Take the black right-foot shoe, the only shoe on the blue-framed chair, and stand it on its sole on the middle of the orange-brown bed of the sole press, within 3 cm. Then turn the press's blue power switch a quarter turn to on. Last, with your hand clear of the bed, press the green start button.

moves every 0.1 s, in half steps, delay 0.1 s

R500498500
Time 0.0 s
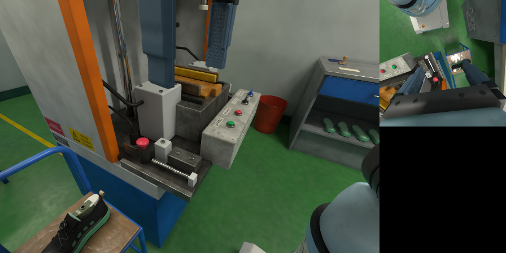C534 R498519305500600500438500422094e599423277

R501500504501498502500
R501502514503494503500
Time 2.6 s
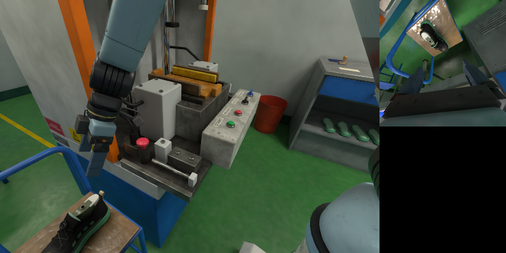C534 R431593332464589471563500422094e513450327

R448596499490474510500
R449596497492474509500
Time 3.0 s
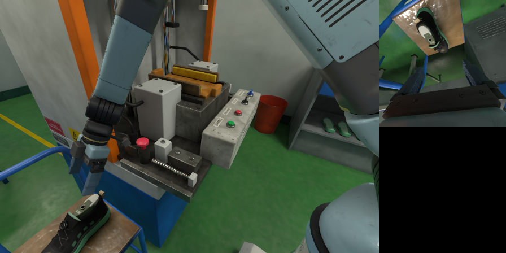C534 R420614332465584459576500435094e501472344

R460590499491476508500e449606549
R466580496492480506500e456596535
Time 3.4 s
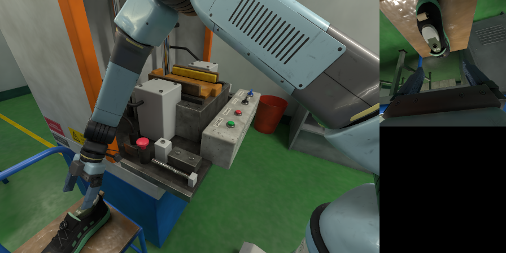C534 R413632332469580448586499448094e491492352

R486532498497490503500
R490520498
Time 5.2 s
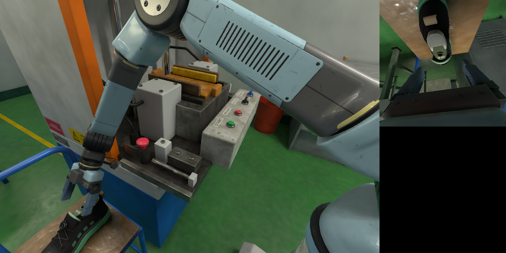C534 R410640331471579445588500453094e488502355

R489562486501502502500e477554500
R489566486501502502488e476558499
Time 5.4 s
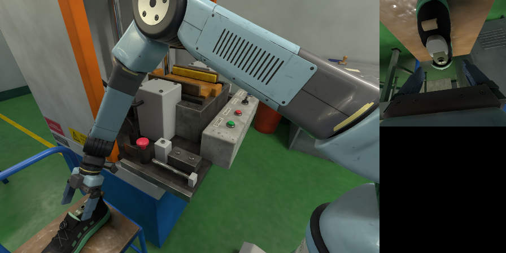C534 R409646330471579446588500452094e485508355

R494556487e483552501
R497542493500500500496e490542503
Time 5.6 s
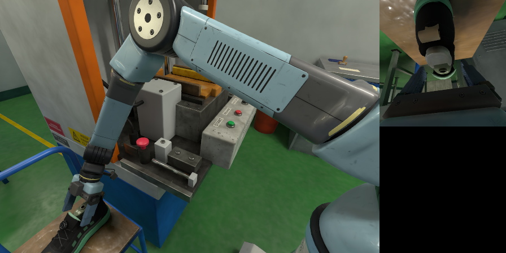C534 R407654328470579446587500451082e483514355

R497526493e491528502
R498518494e496520501
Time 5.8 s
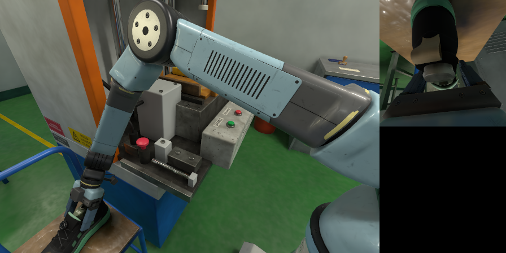C534 R407658328470579446588500452078e482517355

hold
R502502499
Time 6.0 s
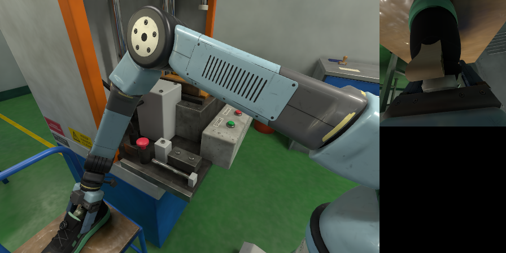C534 R407659327470579446587500452078e482518355

hold
R500502497500502500460
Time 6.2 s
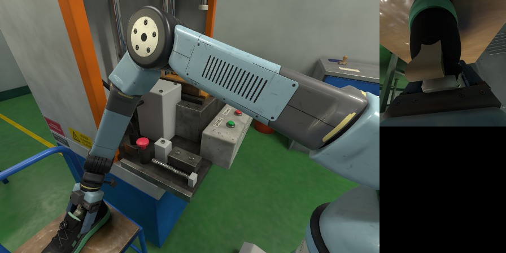C534 R407659327470579446587500452078e482518355

R500502497500502500460
R500500497498500501460
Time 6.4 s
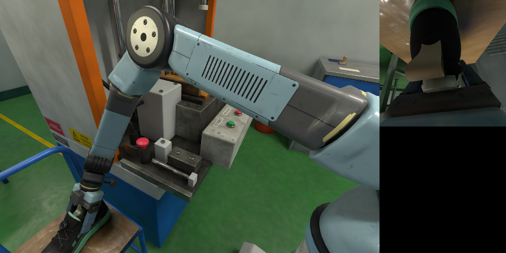C534 R407659327470579447587500451076e482517355

R500500497498500501460
R500500497498500501460
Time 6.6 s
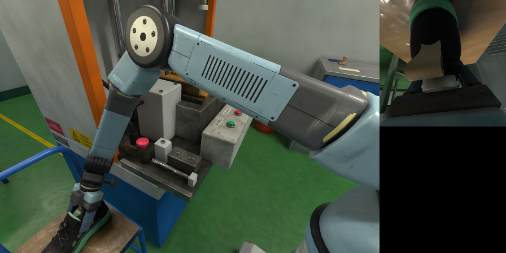C534 R407659327470579447587500451063e482517355

R500500497498500501490
R500500497498500501490
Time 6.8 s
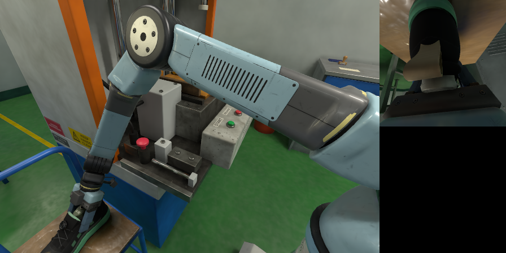C534 R407659327470579447587500451062e482517355

R500500497498500501490
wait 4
R500492497
R502480499
R503458500498502501500
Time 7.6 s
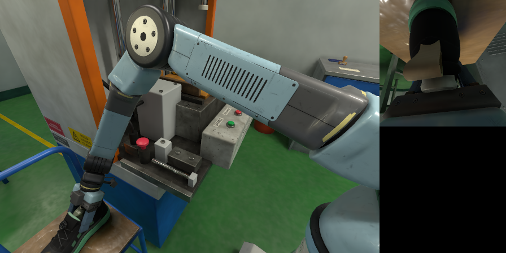C534 R407659327470579447587500451062e482517355

R507438505500504500500
R512428508500506500500
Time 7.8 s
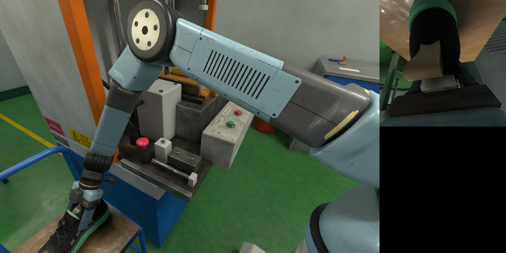C534 R408653327470579447587500450062e484512355

R512430511500506500500
R510448510500504500500
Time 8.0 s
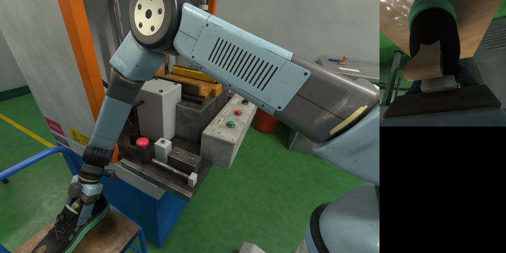C534 R409646329468580448585500448062e487505355

R508466504500502500500
R504482502
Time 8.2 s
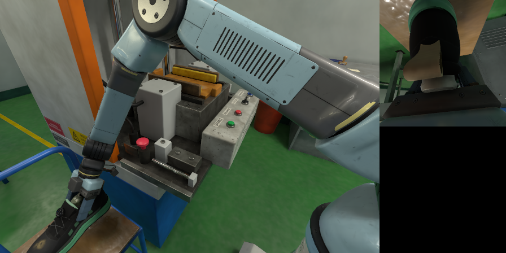C534 R410643329468580449585500447062e488502355

R503488500
hold
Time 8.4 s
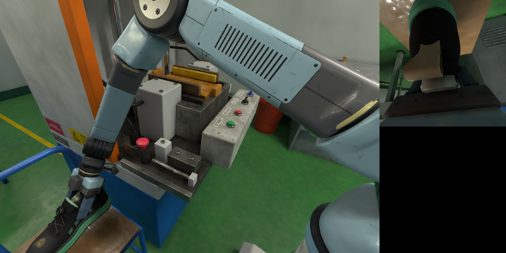C534 R410643329468580449585500447062e488501355

hold
hold
R504482502498502501500
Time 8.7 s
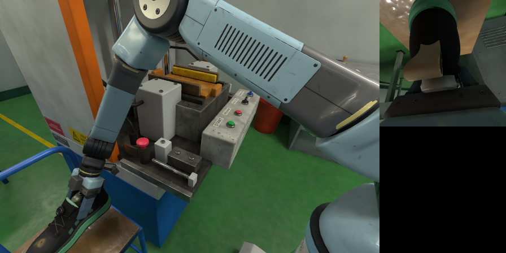C534 R410642329468580449585500447062e488501355

R509468505500504500500e509474495
R517444512500508500500e520450489
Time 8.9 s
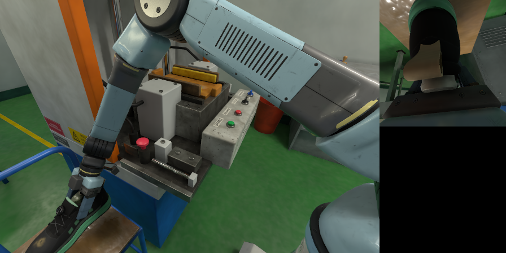C534 R411640330467580449584500446062e489499354

R523422515502510499500e532430489
R530404522502512499500e547414491
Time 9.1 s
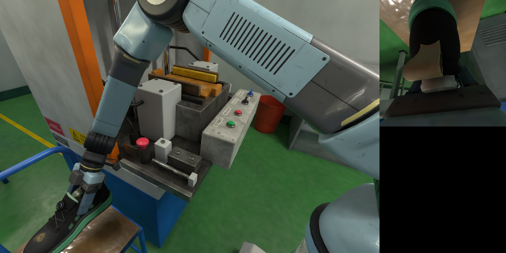C534 R413633331466580451582500443062e492492353

R533394525502514499500
R537392530502514499500
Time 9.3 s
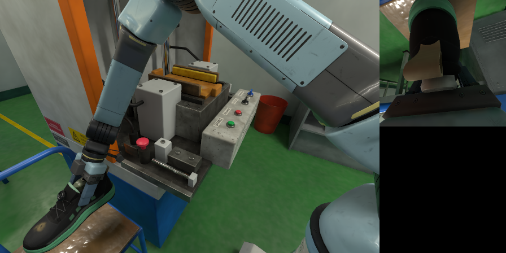C534 R416623334464581454579500438062e498482351

R539392530500514500500
R541394531500514500500
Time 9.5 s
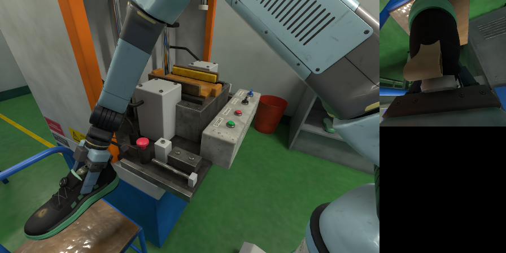C534 R420612337462581456575500434062e504472349

R543394535500514500500e562418468
R543398537500512500500
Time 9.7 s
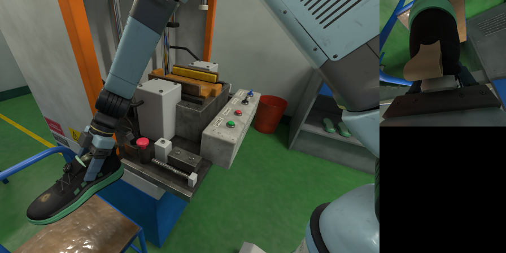C534 R425601341460582458572500431062e511463346

R546400545498514501500
R550406549498516501500
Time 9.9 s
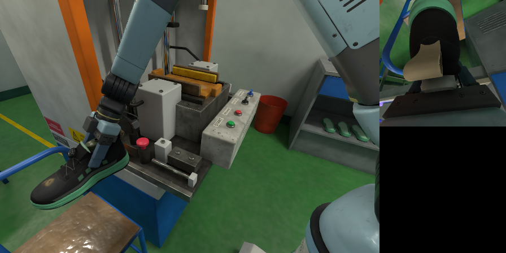C534 R429592345458582460568500427062e518456343

R554410554500516500500
R555416559500518500500
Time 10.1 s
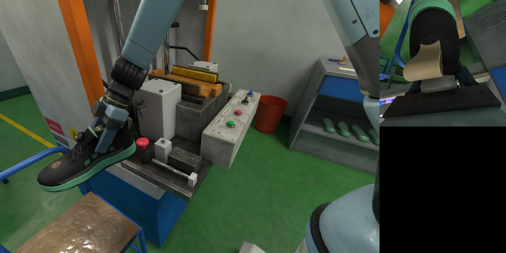C534 R435583351456582463564500423062e525450340

R559420563498520501500
R560424565500522503500
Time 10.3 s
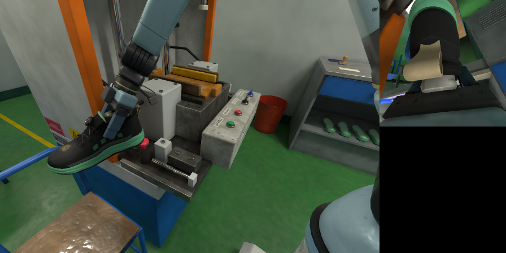C534 R441575357453581466558499418062e532444337

R562428568501522502500e555460469
R562432571500522500500
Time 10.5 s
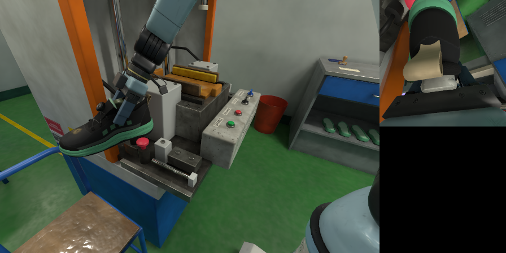C534 R448567364450581470551500414062e539440334

R562434574500524500500
R561438579500526500500
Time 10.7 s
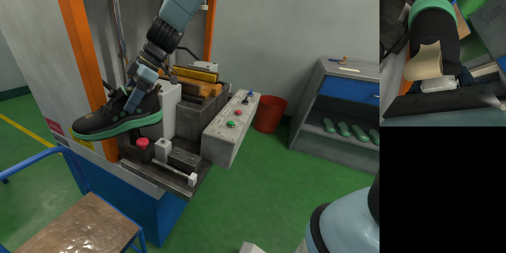C534 R454561372448582475543500410062e544437331

R561440579498524501500
R561444582500526503500
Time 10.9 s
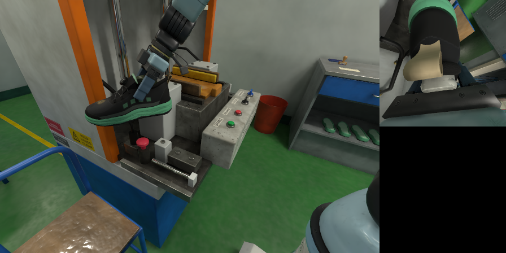C534 R461555380446582479535499406062e548435329

R561446585500526503500
R559452589500526503500
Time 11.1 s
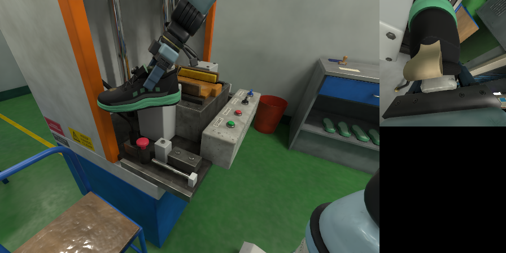C534 R467550389443581485526500403062e552433328

R557458593500528503500
R555460594499528506500
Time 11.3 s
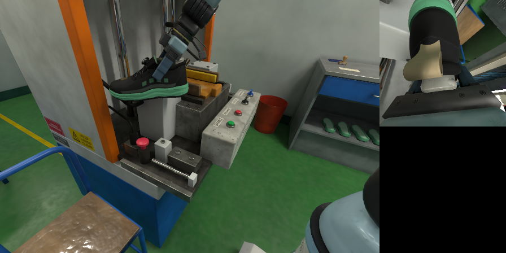C534 R473546399442581490516499401062e555433329

R553464598499528506500
R552472602501528507500
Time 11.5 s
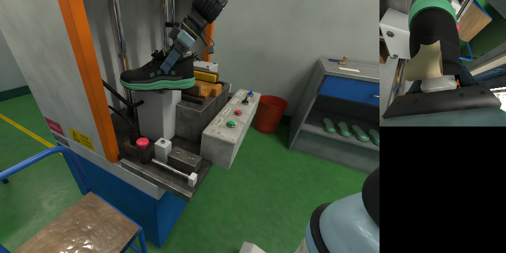C534 R479543409439580496506499400062e557433330

R549476602501528507500
R547484606501528507500
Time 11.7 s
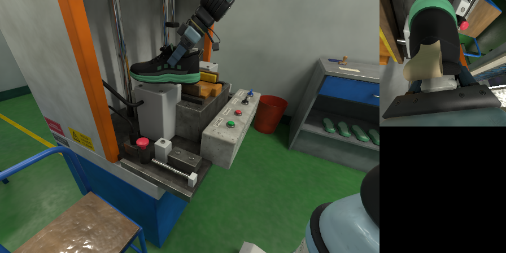C534 R484541420438578503495500400062e558434333

R543490607501528507500
R541494608502528506500
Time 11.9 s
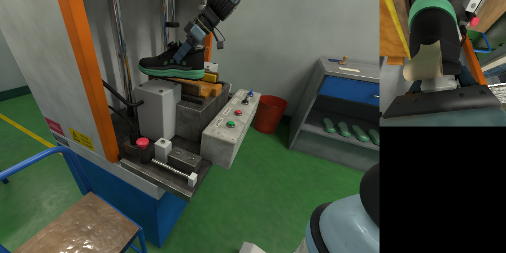C534 R488540432436577509485500401062e558436338

R539498610502528506500e492526548
R534508609502526506500
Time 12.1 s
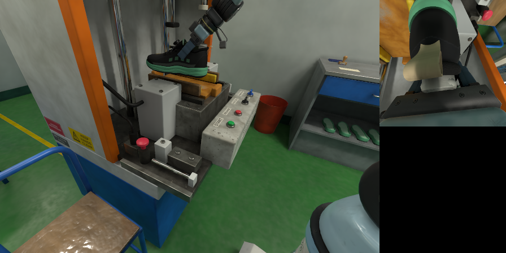C534 R493541443436575516475500403062e558439343

R528518608501526504500
R526528605500524500500
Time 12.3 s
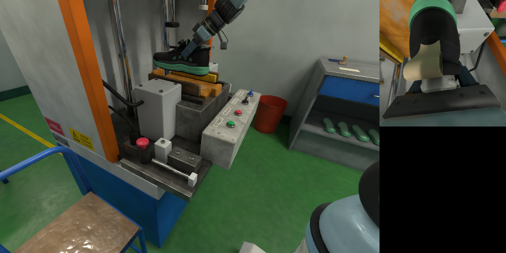C534 R496543455437575522466500406062e557443349

R519540600499520498500
R512550585499516496500
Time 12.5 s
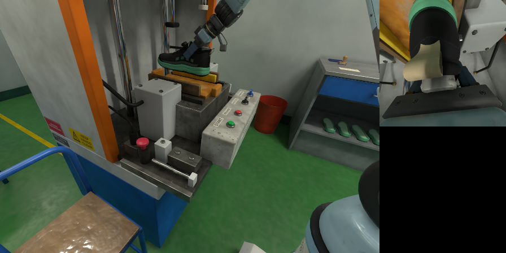C534 R498547466440575527459499409062e555448356

R504556569499512496500
R499558550499508496500
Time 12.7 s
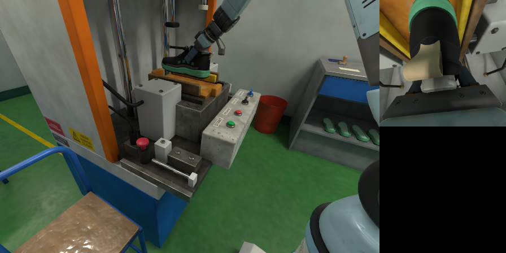C534 R499554474443577529455500411062e552453362

R499560537497506497500
R497550518497504497500
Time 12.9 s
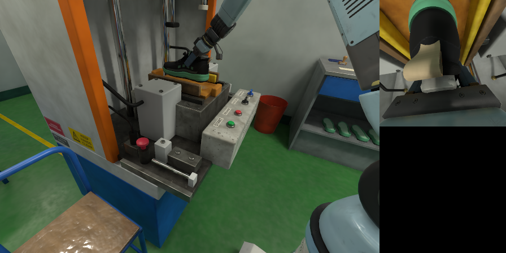C534 R499561478445578529453500412062e550458367

R498536507
R500522503
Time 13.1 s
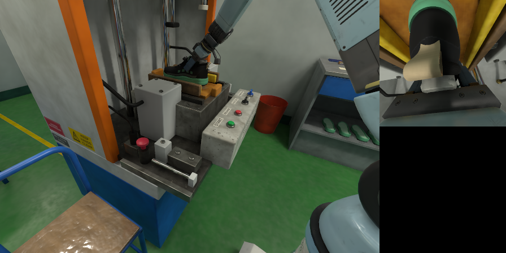C534 R498566479446579529452499412062e549461369

R503514500
R502506499
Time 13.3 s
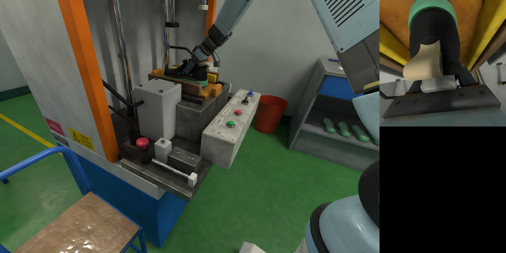C534 R499568479447579529451500413062e549462370

hold
hold
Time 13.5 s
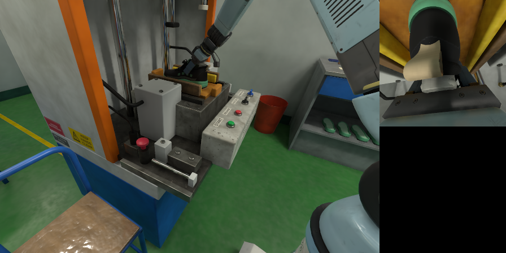C534 R499568479447579529452500413062e549462370

R502494499500500500500
hold
hold
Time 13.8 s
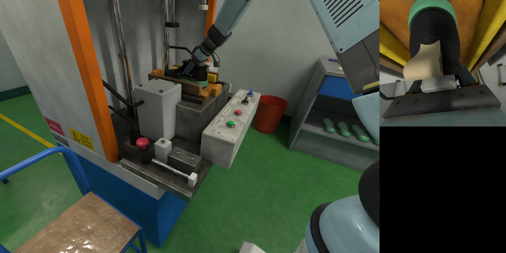C534 R498568479447580529452500413062e549462370

hold
hold
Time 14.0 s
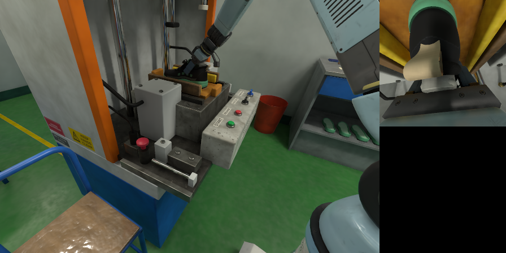C534 R499568479447580529452500412062e549462370

R502494499500500500522
R500498500
hold
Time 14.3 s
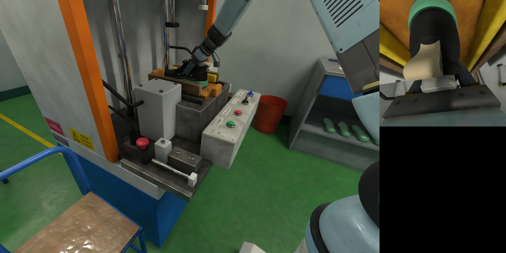C534 R499567479447580529452500412070e549462370

hold
hold
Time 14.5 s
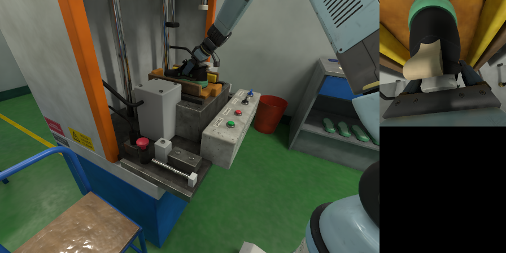C534 R498568479447580529452500412084e549462370

R505492496
R509486492501498502500
